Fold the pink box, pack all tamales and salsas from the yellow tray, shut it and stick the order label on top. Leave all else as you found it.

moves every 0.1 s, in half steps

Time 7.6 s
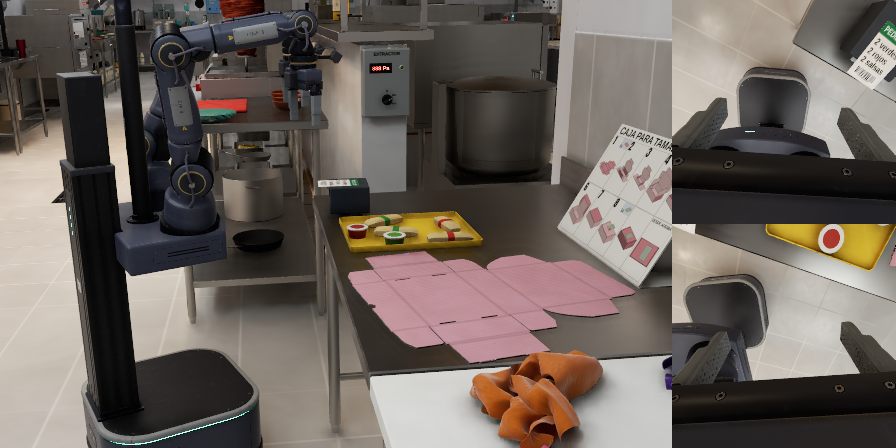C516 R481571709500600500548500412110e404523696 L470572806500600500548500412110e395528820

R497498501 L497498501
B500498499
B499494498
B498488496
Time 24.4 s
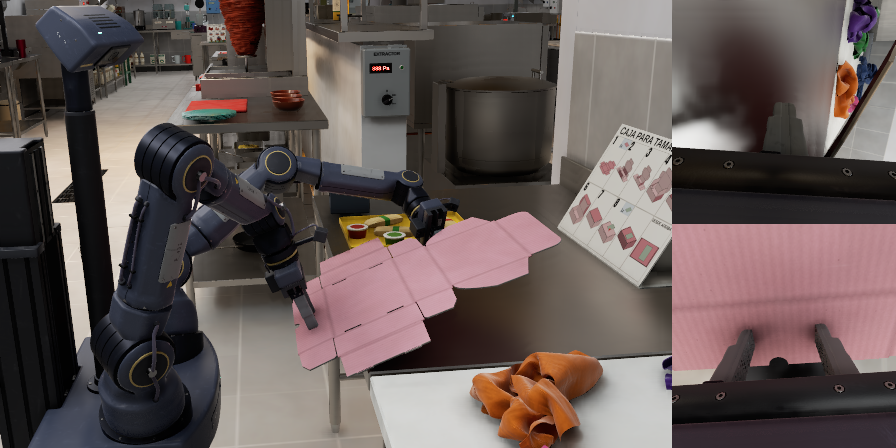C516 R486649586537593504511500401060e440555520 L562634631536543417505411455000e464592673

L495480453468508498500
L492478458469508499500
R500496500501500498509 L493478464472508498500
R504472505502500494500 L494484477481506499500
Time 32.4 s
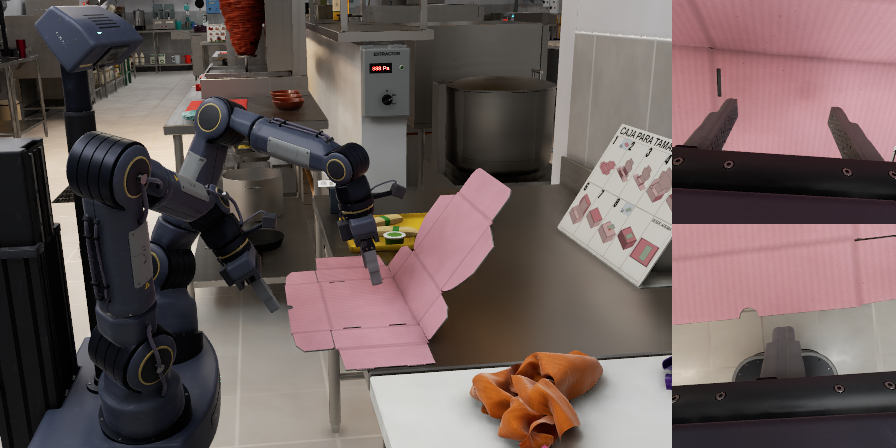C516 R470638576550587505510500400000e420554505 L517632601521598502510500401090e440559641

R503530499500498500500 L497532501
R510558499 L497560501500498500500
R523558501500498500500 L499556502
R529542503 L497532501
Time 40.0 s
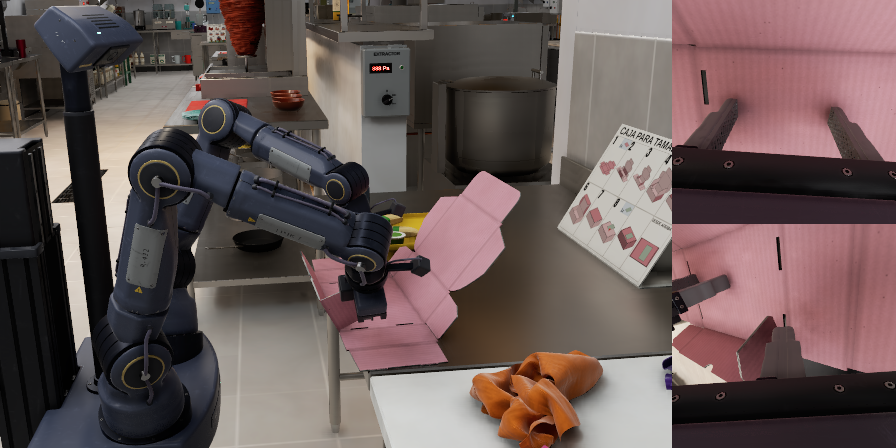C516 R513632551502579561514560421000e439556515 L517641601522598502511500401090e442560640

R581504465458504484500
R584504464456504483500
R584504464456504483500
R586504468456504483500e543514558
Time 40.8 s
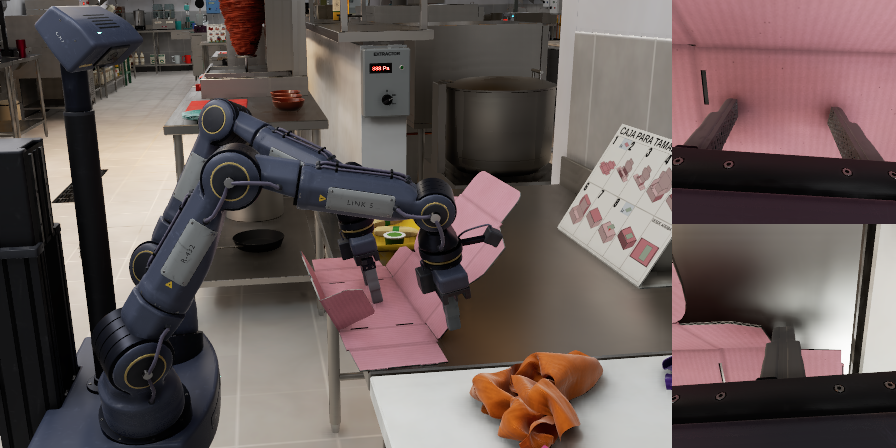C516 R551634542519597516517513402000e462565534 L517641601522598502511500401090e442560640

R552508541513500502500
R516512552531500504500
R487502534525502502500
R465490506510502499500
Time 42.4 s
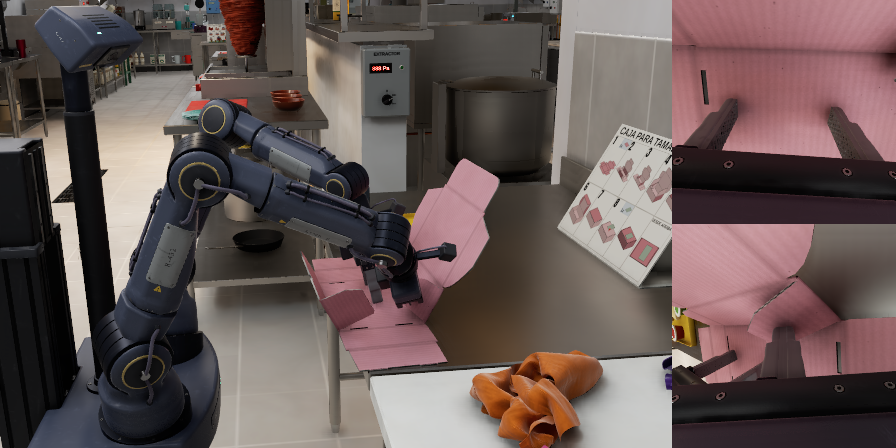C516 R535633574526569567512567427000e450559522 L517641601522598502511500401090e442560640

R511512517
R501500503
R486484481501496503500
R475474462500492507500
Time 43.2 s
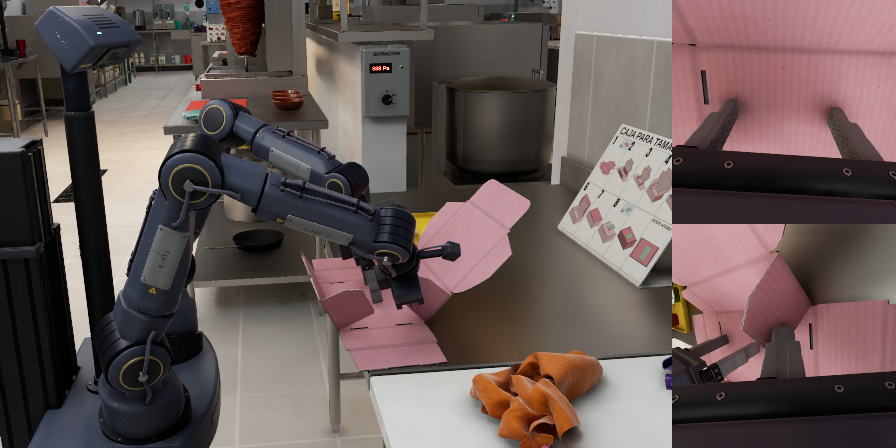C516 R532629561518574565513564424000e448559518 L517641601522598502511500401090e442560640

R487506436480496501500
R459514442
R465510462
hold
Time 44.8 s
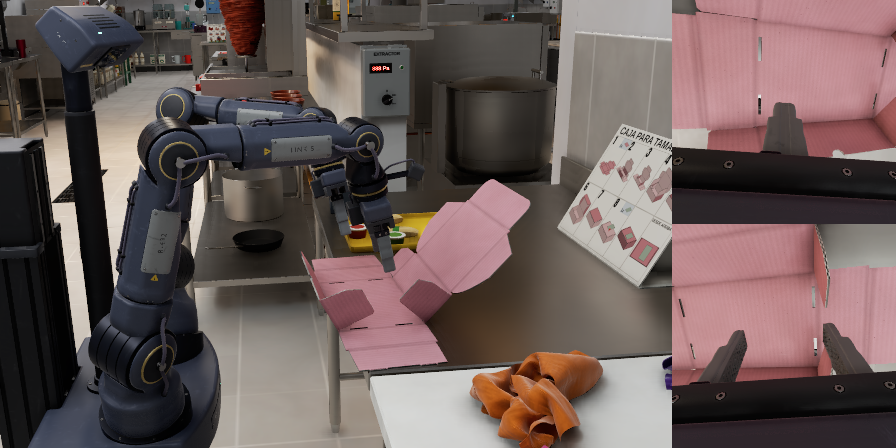C516 R520613572519597512516509402083e438554532 L502614618524594474513470405000e414555657

R495552559481500497500 L409498540482500498500
R501576532489500498500 L409504533481500499500
R504590515 L406508534481500499500
R507590504 L412520528479500498500
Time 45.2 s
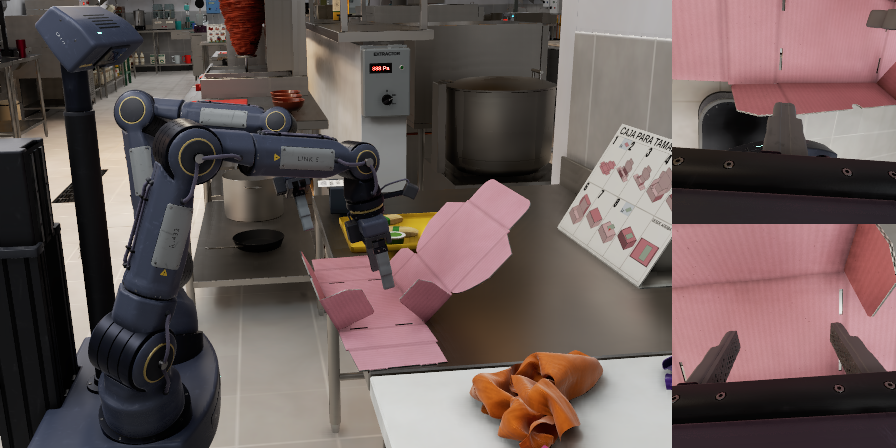C516 R521629581521598502517499401090e441556542 L482615626526588461512457411000e390557660

R505582503 L423534519478498500500
R502564501 L452560500478498500500
R500536500 L486582481479500498500
R499516497 L503592471479500498500
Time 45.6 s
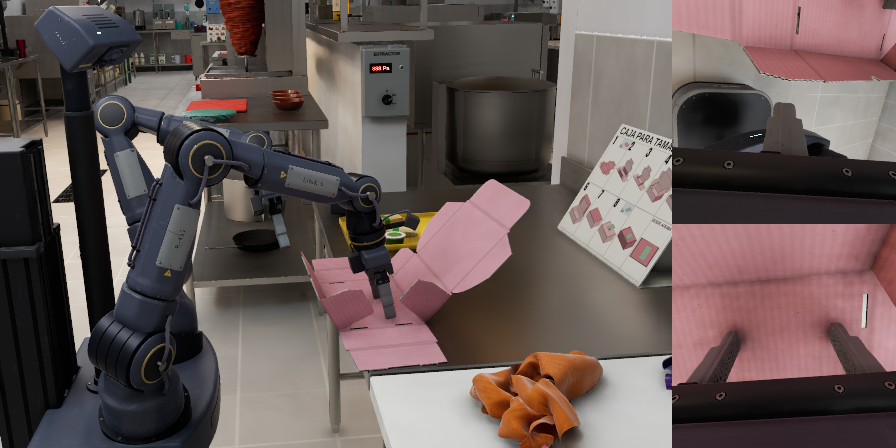C516 R521641582521598504517500401090e444557544 L472628627527580447512442419000e381559659

L509586472484498499500
L507554483490498501500
L502516494497500501500
hold
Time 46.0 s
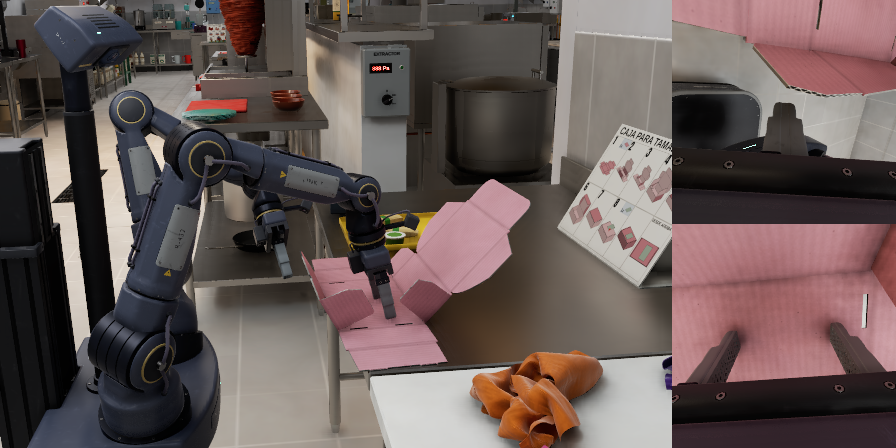C516 R521641582521598503517500401090e444557544 L473640623528575440513435425000e389557659

hold
hold
hold
L501500498
L502500497
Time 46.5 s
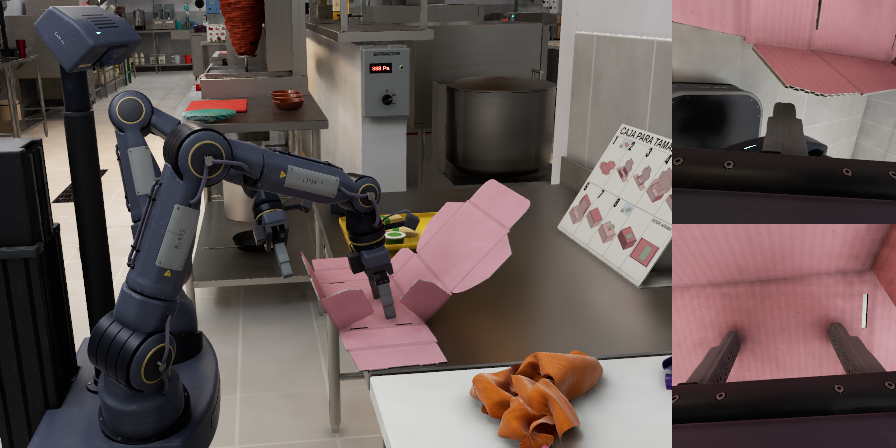C516 R521641582521598503517500401090e444557544 L473640623528575441513436424000e388557659

hold
hold
hold
L529490524
L559480544
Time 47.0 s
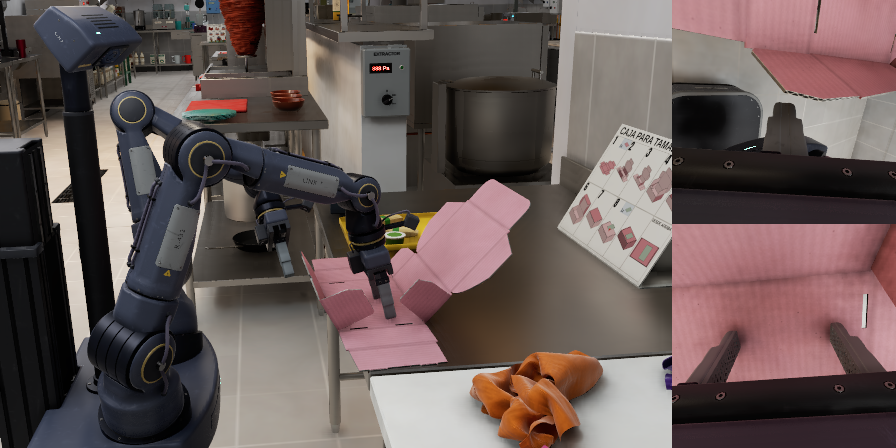C516 R521641582521598504517500401090e444557544 L476639625528575441513436424000e391557659

L569476534499502502500
L566472513499504504500
L563474492499504504500
L561478473499504504500
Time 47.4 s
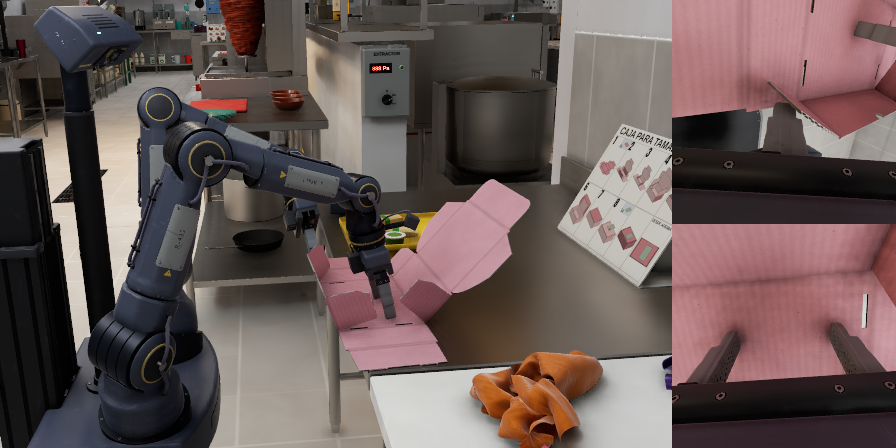C516 R521641582521598503517500401090e444557544 L490633629524576439513436424000e405556659

L551482459
L538488451498502503500
L525494444498504503500
L513498441499504504500
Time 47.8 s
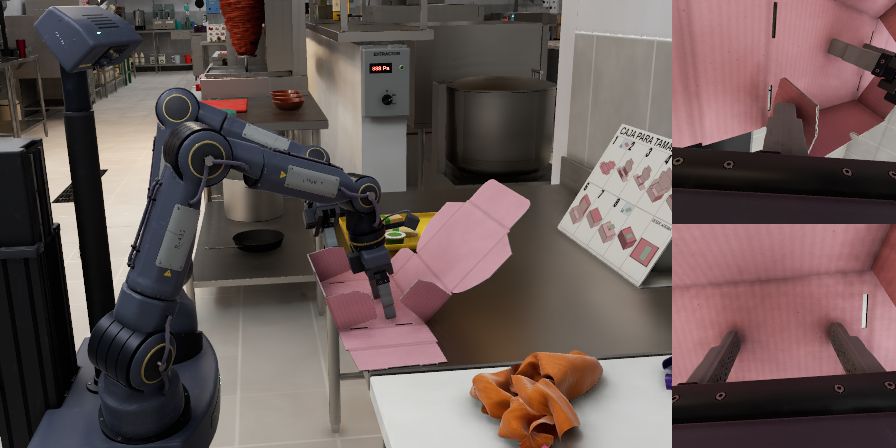C516 R521641582521598503517500401090e444557544 L499631619520576438513435425000e415556658

L497502440499504504500
L484508444
L479514452499502502500
L477514463498502503500
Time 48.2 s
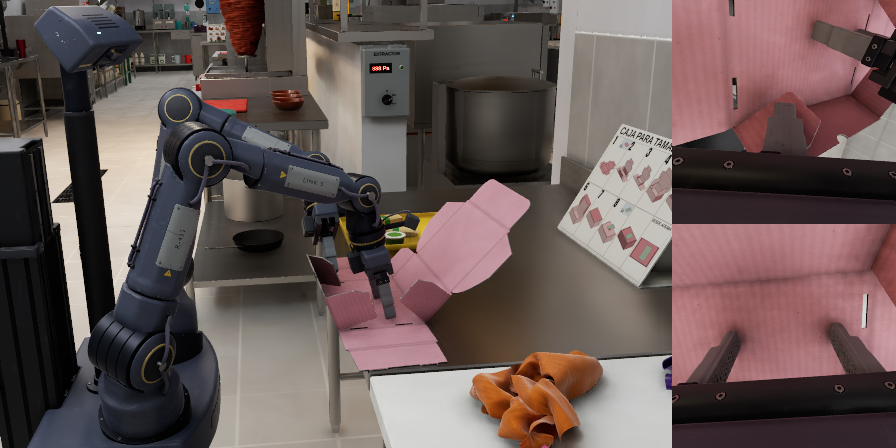C516 R521641582521598503517500401090e444557544 L496633607516576438513436425000e417556657

L484510480
L497502498
L514488522501500498500
L525482543502498497500
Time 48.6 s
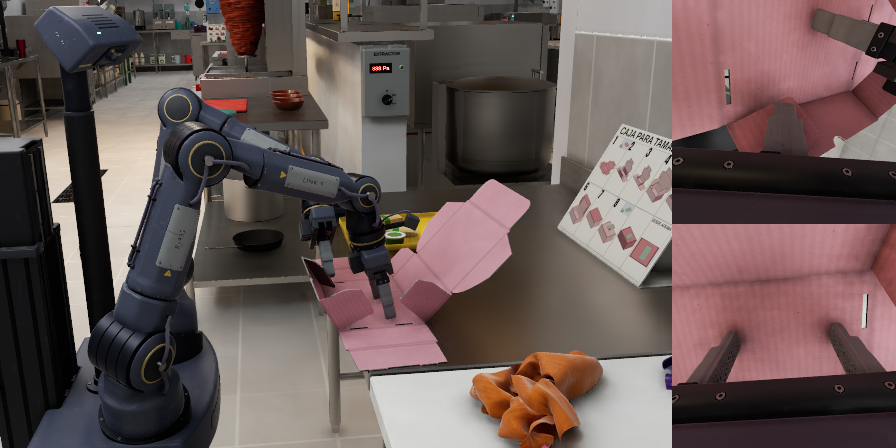C516 R521641582521598503517500401090e444557544 L496633607516576437513435425000e417556657

L521484555501496496500
L511490560502496494500
L495496562502496494500
L487502559505496496500
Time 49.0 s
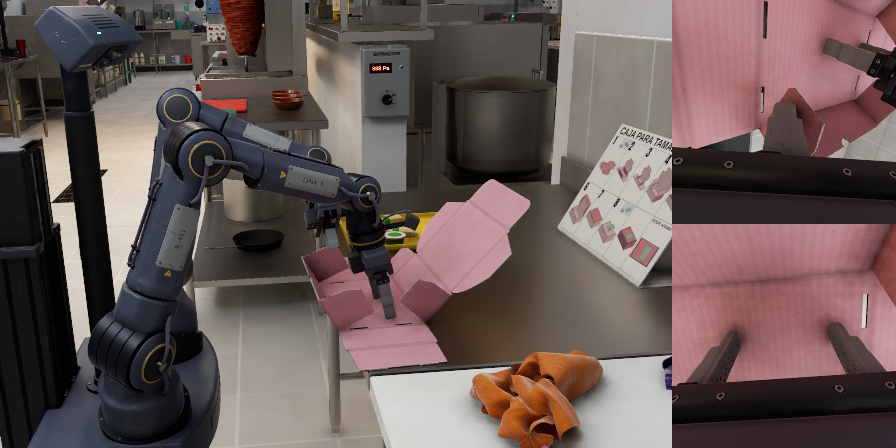C516 R521641582521598503517500401090e444557544 L498631619521576438512436425000e414556658

L515506560520496499500
L550508562536496500500
L567508561545496501500
L569506563546496499500
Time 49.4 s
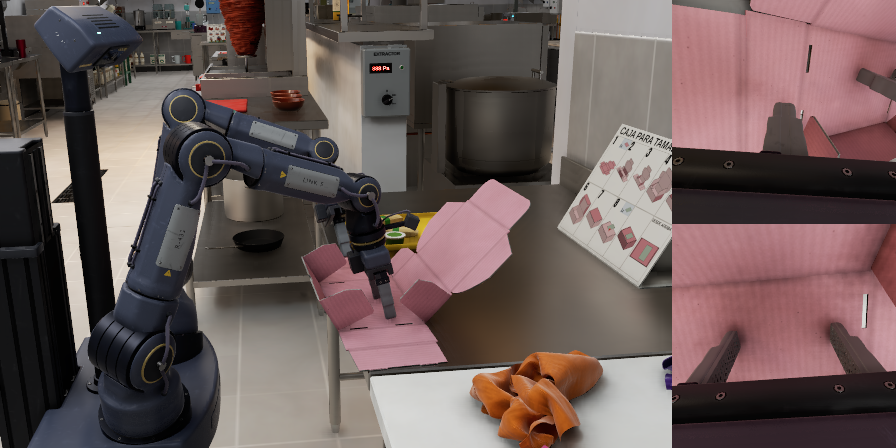C516 R521641582521598503517500401090e444557544 L507632633522588457514454412000e419556657

L570506561546496499500
L571504556545496501500
L581502544533498500500
L589500528520498499500
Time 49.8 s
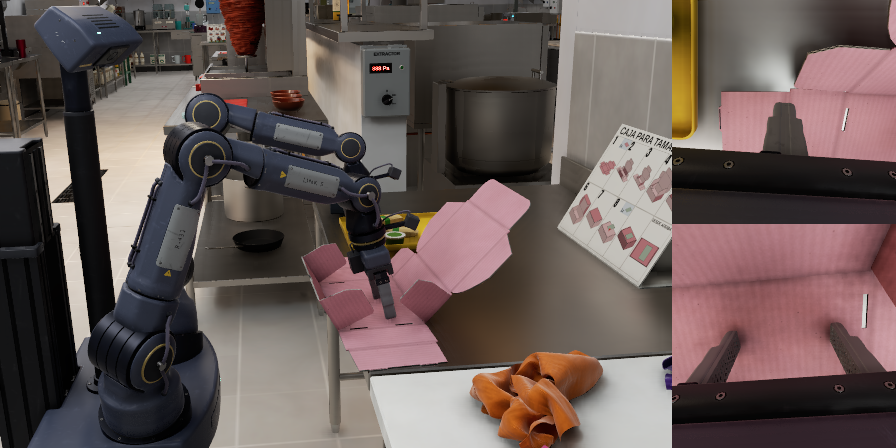C516 R521641582521598503517500401090e444557544 L523633645523596486516482403000e433559652

L592502518512498501500
L590502509
L565510481488500497500
L539516456471500493500
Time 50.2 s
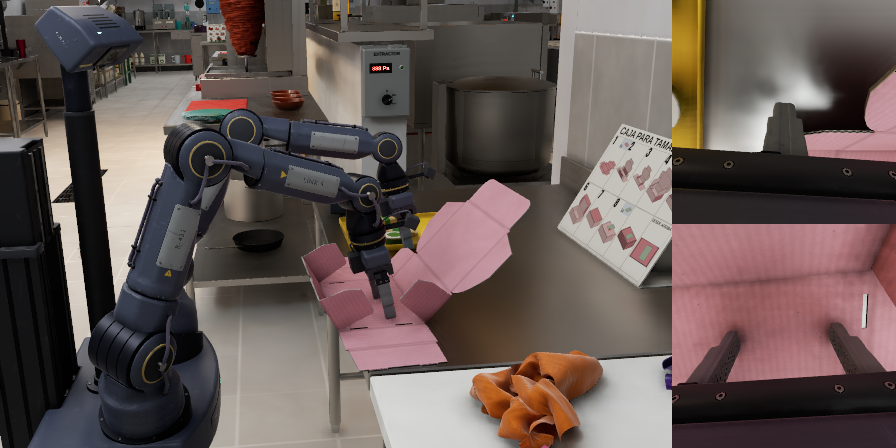C516 R521641582521598503517500401090e444557544 L541635646522597487517483403000e450566649

L503508463476500493500
L472492481489500495500
L442476486486500493500
L427470480473498490500
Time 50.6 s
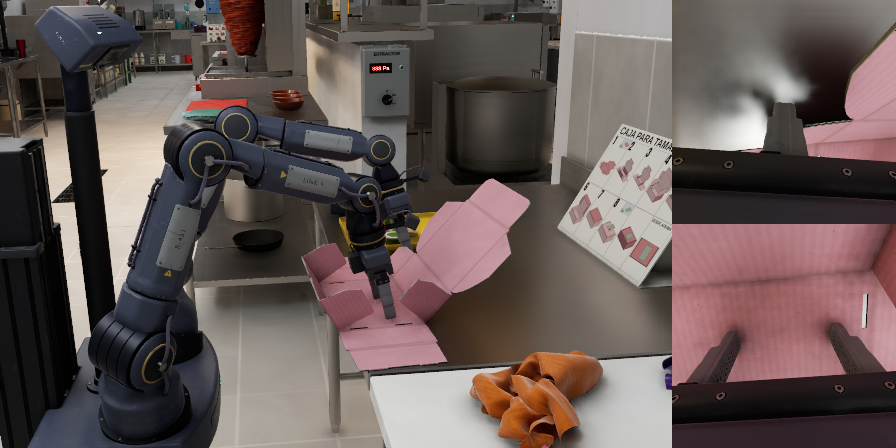C516 R521641582521598503517500401090e444557544 L537633641528592473516468407000e444564653

L423476461468498491500
L437478439466498490500
L463484430466498490500
L479490426466498490500
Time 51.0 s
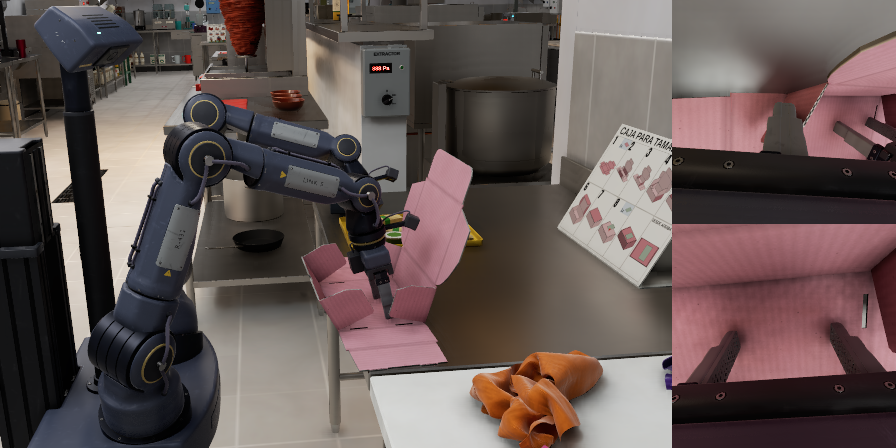C516 R521641582521598503517500401090e444557544 L524629632534582455514448416000e428559658

L497496428473496490500
L512504431483494489500
L525514440492494490500
L532520452498494492500
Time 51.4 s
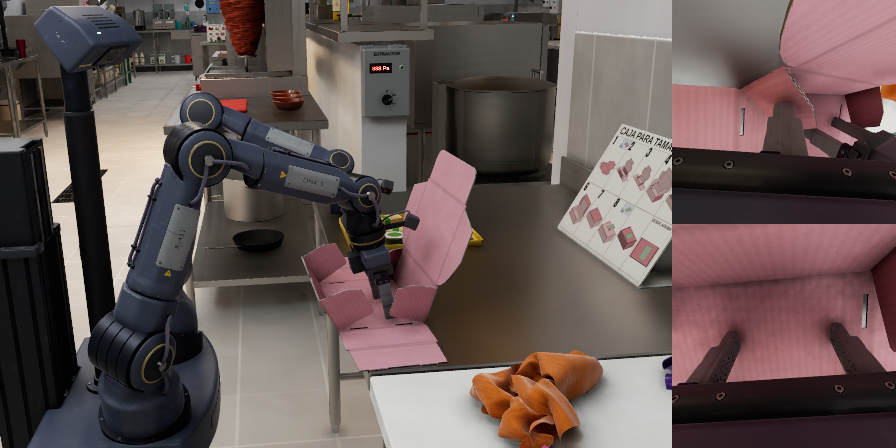C516 R521641582521598503517500401090e444557544 L526630616544570443512433427000e429559658

L530524465501492491500
L524524478502494494500
L512514489502496497500
L501500498501500498500
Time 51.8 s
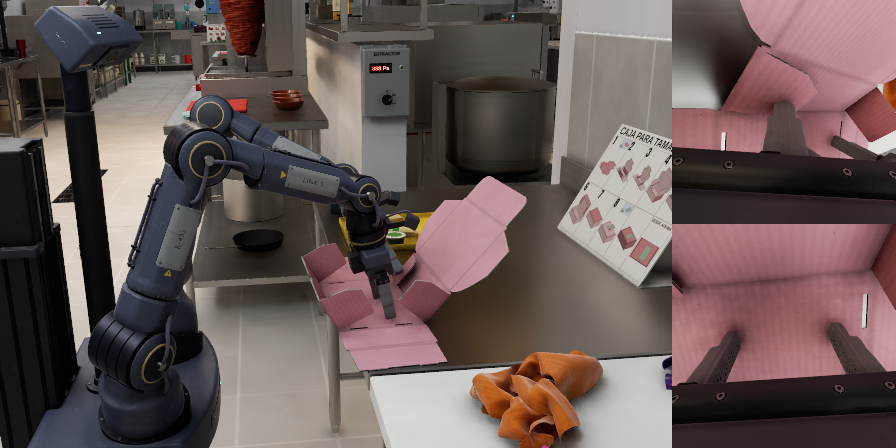C516 R521641582521598503517500401090e444557544 L531634610549568446513433427000e433560657

L482484512499504504500
L468470529497506508500
L462470547499508509500
L464478558501510510500
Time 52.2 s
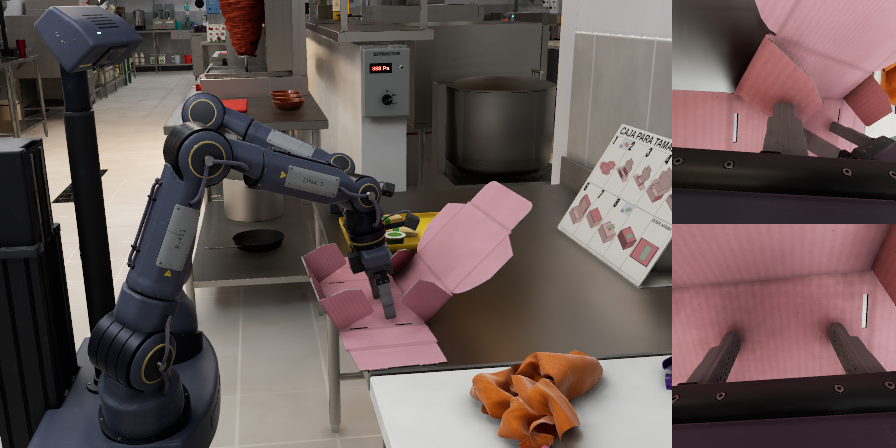C516 R521641582521598503517500401090e444557544 L525629616544570443512433427000e428559658

L477488564511508512500
L486498565523506513500
L462510554519504508500
L432518548509502504516
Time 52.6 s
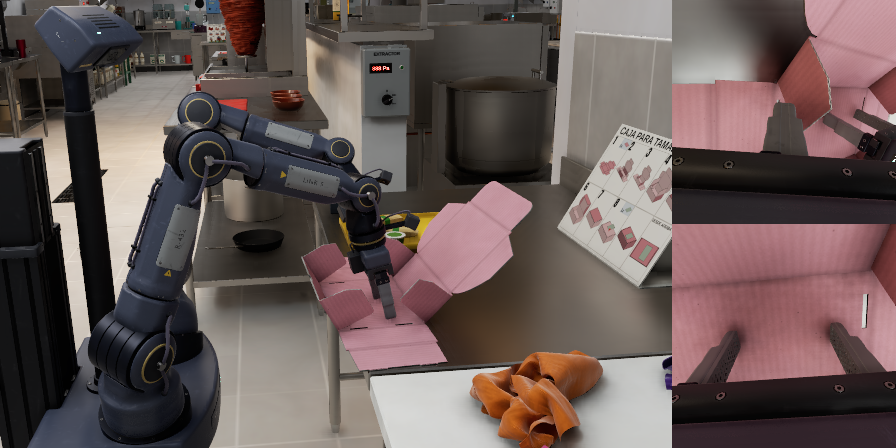C516 R521641582521598503517500401090e444557544 L520629630535579450514442419000e424558659

L424516557506502506500
L433510568509504511531
L441506571513506513500
L443506572513506513530
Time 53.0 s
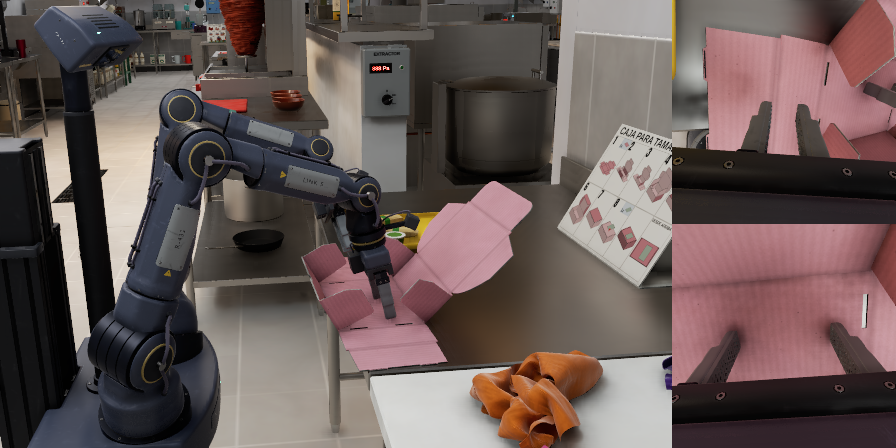C516 R521641582521598503517500401090e444557544 L504632644529584454515449416030e414557660

L443506575513506513500
L442506577514506514517
L442506577514506514500
L445506572513506513500
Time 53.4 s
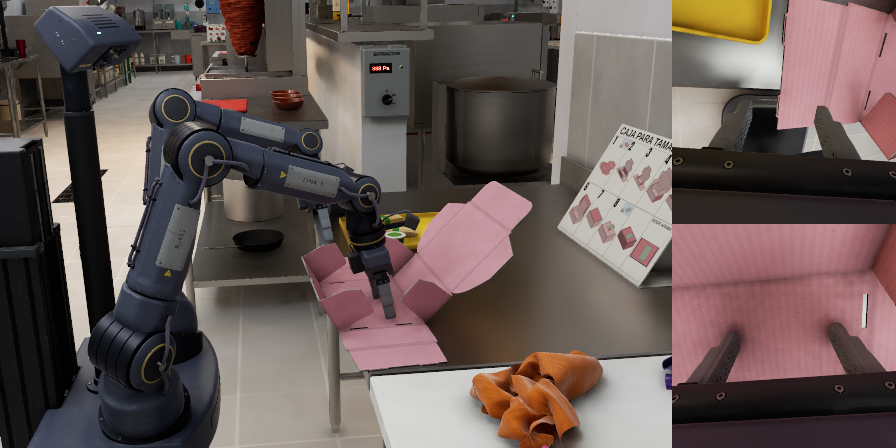C516 R521641582521598503517500401090e444557544 L492633661519590462516459410062e410556661

L468502541507504507500
L489500512
L498500499502500501500
hold
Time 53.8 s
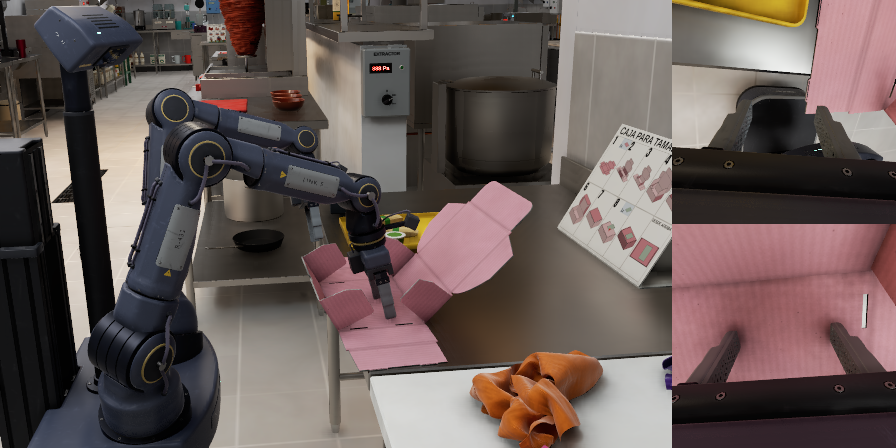C516 R521641582521598503517500401090e444557544 L487634667515592464515462409062e409556661

hold
L502534501
L503570499
L504584491494500498500
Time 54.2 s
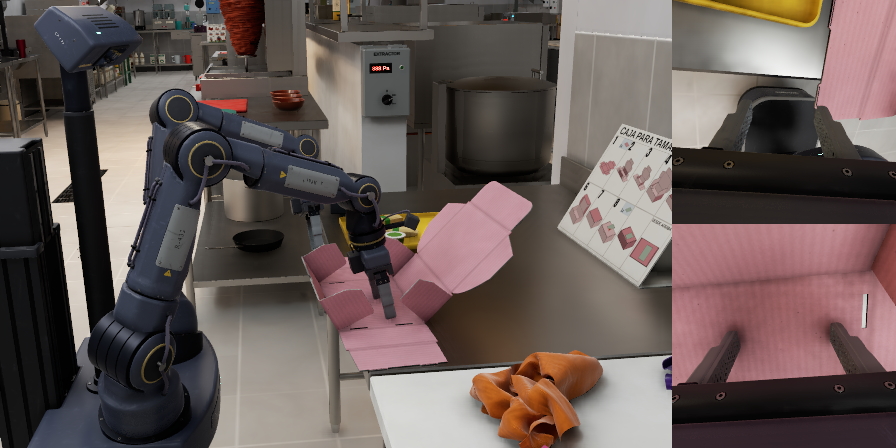C516 R521641582521598503517500401090e444557544 L488641667515592464515462409062e412557662

L503574481489500498500
L503538478
L503498481
L502470487507500500500
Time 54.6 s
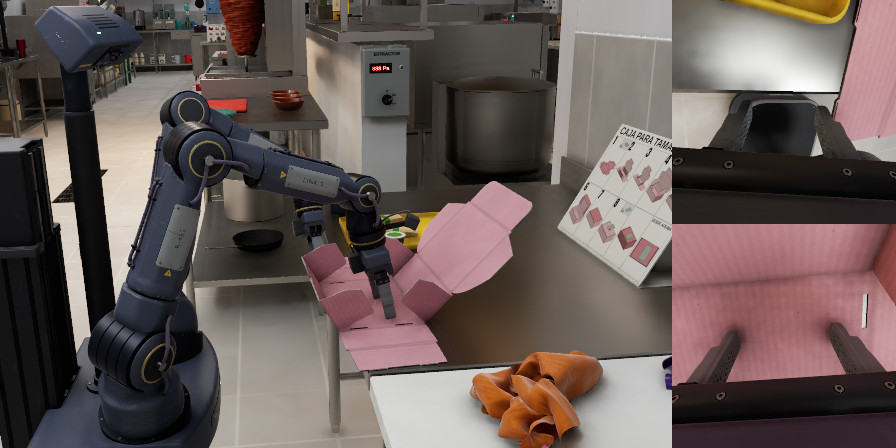C516 R521641582521598503517500401090e444557544 L489650663516590460515458411061e416558663

L501458491513500502500
L502452487517500504500
L502454482518500502500
L504456476518500502500
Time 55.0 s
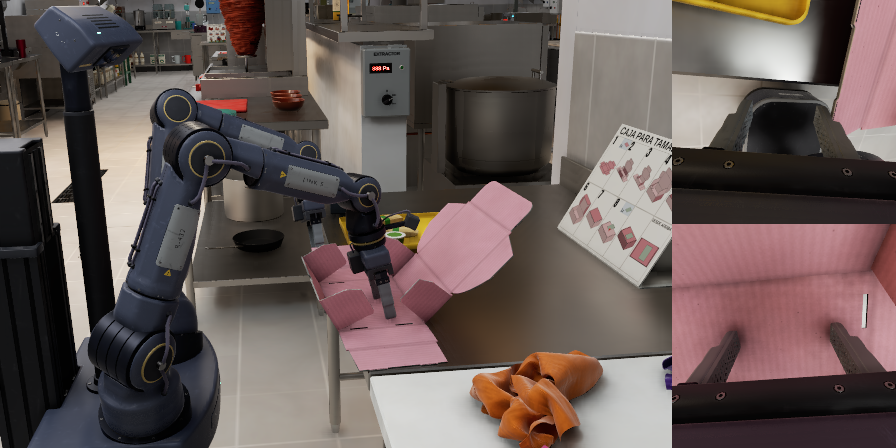C516 R521641582521598503517500401090e444557544 L489641662514595471516469406061e410556661

L504460472517500504500
L504464469517502504500
L505466467519502503500
L506472466519500503500
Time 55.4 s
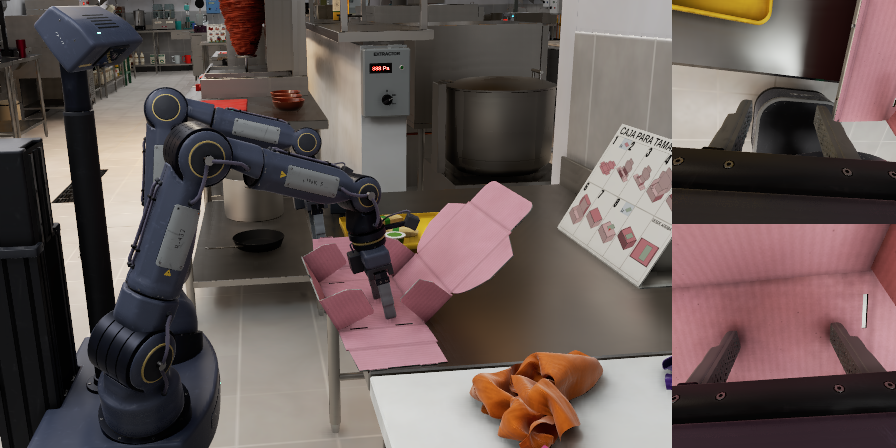C516 R521641582521598503517500401090e444557544 L489633657512598483516481403061e407556660

L507476461515500503500
L505484460502500501500
L503492459488500499500
L504504457472500496500
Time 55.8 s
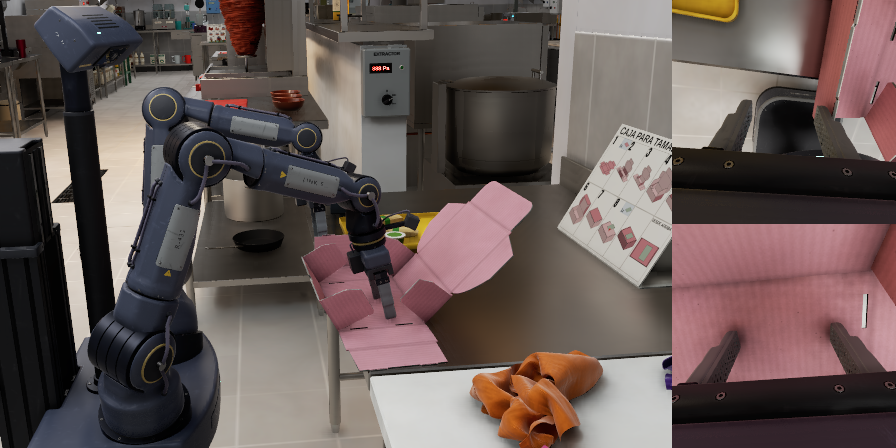C516 R521641582521598503517500401090e444557544 L491629650511598487517485403061e407556659

L504514457457502493500
L505518460449502490500
L506522458446500491500
L505524460446500491500
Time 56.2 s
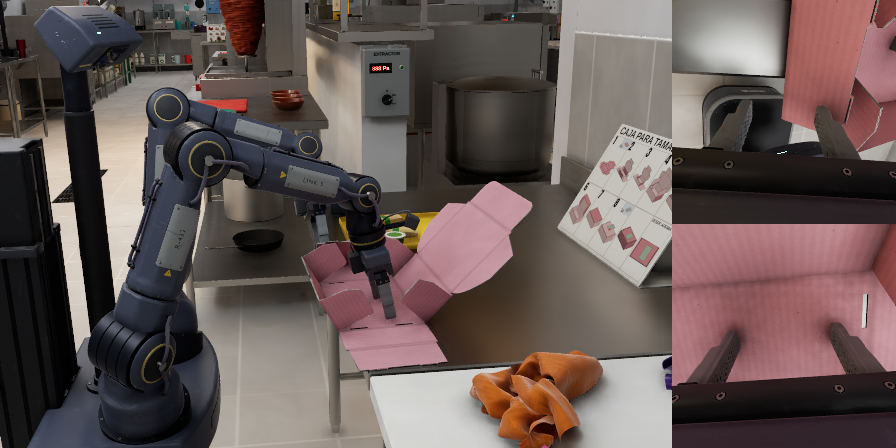C516 R521641582521598503517500401090e444557544 L492633640517586451514449415061e409556660

L504526464445500490500
L505520470447500489500
L505514474452500492492
L514498478468498493500
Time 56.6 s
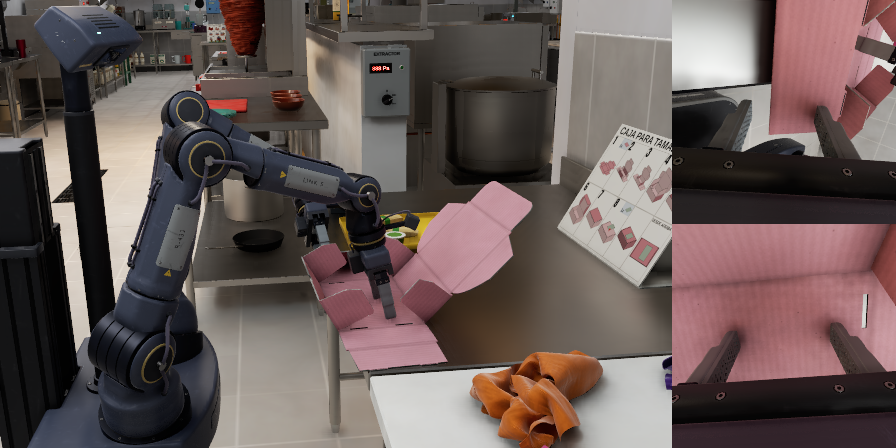C516 R521641582521598503517500401090e444557544 L493637634522559422510419442062e418558663

L520482480484496494486
L514468486500492493500
L508458488508486491500
L510456485511482491500
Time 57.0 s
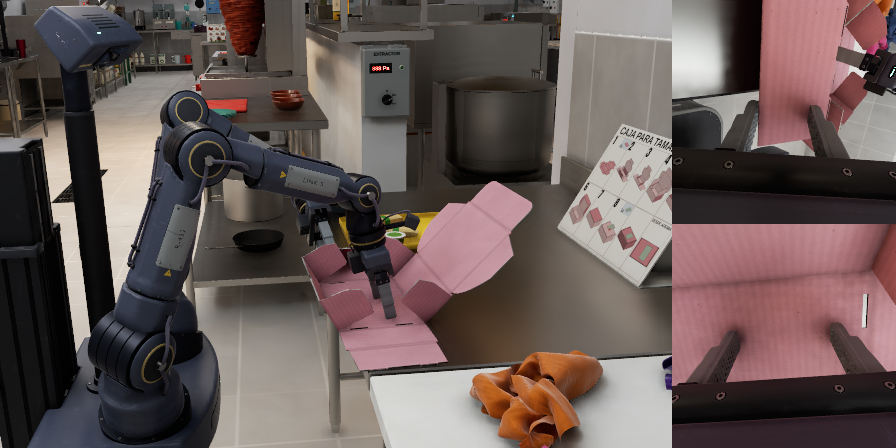C516 R521641582521598503517500401090e444557544 L496632631530554422509417446048e415557662

L515458481511482491500
L514464476512490493500
L508468469511496498503
L509474465509498501500
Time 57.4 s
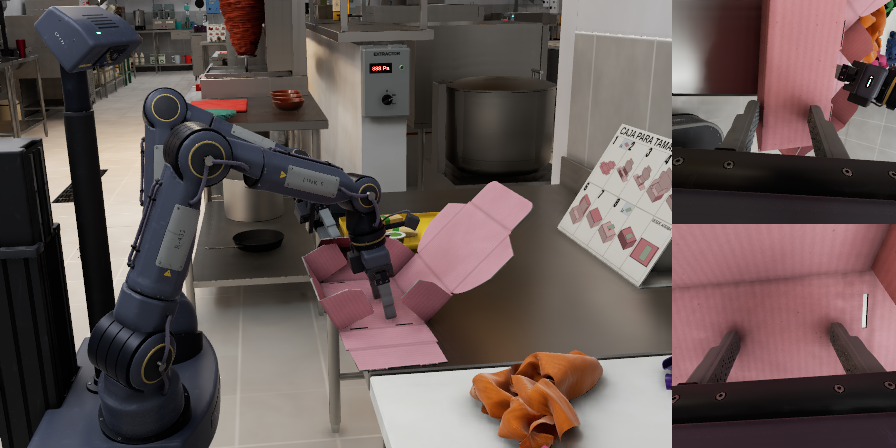C516 R522641582521598503517500401090e444557544 L499624626538559429510421440048e406556660

L507480464509500501500
L505486463509500501495
L504492472507500500509
L499502502504498498500
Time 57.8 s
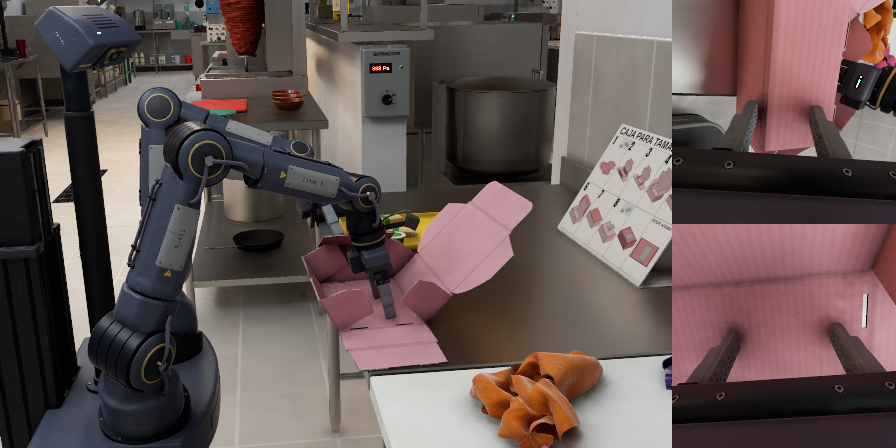C516 R522641582521598503517500401090e444557544 L500621619538564433511425435049e404556660

L493514536503494495526
L494526549504492493500
R497510498499494502504 L500536550506490492522
R492478497496464507500 L511532563506488492500
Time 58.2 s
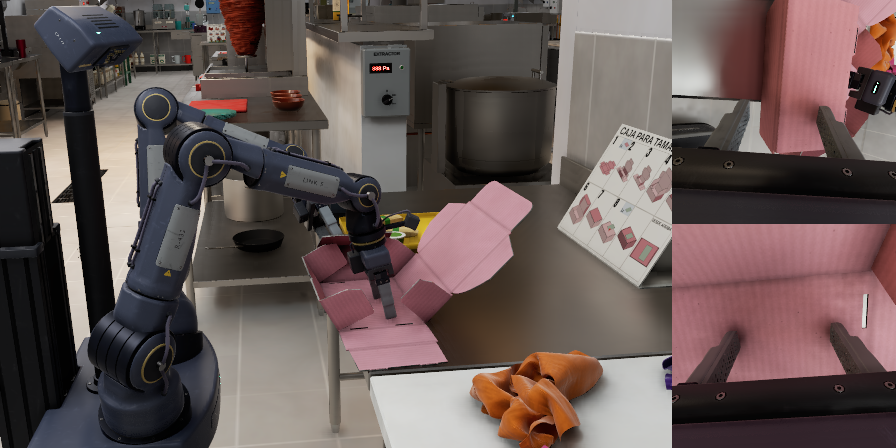C516 R522641582521598504518500402090e444557544 L499625628545563437511426433074e402556659

R484444494492430509508 L519524580505488489486
R486418486490416508500e498494463 L534516575505486489500
R487416477490416508511 L550510559505486489488
R492422466492416509500 L568506535506486487500
